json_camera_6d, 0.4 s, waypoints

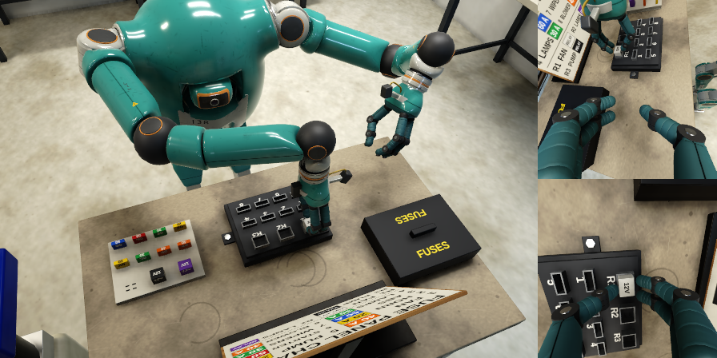R 94 91 877, 4 69 72, 34 67 -66, 23, tips 0 -20 144, 12 20 146, -12 20 146. L 250 -77 901, -44 84 34, -44 -52 73, 32, tips 0 25 145, 12 -24 147, -12 -24 147. Base. Camera 814, 1 -61 -79
{"right": {"position": [0.094, 0.091, 0.877], "rotation": [0.938, -0.274, 0.210, 0.343, 0.672, -0.656], "gripper": 0.023, "thumb": [0.000, -0.020, 0.144], "index": [0.012, 0.020, 0.146], "middle": [-0.012, 0.020, 0.146]}, "left": {"position": [0.250, -0.077, 0.901], "rotation": [-0.788, -0.173, -0.591, -0.435, -0.522, 0.734], "gripper": 0.032, "thumb": [0.000, 0.025, 0.145], "index": [0.012, -0.024, 0.147], "middle": [-0.012, -0.024, 0.147]}, "base": [0.000, 0.000, 0.000]}

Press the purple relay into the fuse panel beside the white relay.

{"right": {"position": [0.052, 0.090, 0.851], "rotation": [0.938, -0.274, 0.211, 0.344, 0.672, -0.656], "gripper": 0.029, "thumb": [0.000, -0.024, 0.145], "index": [0.012, 0.023, 0.146], "middle": [-0.012, 0.023, 0.146]}, "left": {"position": [0.250, -0.077, 0.902], "rotation": [-0.788, -0.173, -0.591, -0.435, -0.522, 0.733], "gripper": 0.032, "thumb": [0.000, 0.025, 0.146], "index": [0.012, -0.024, 0.146], "middle": [-0.012, -0.024, 0.146]}, "base": [0.000, 0.000, 0.000]}
